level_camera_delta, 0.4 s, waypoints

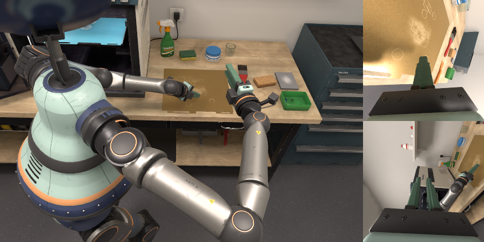R 174 530 699, -21 0 98, 0 100 0, 14. L 121 919 1003, 57 64 51, 48 -76 43, 0. Camera 1488, 3 74 67, 100 -5 0

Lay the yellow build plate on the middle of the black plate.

R500500500 L502510498500500500501
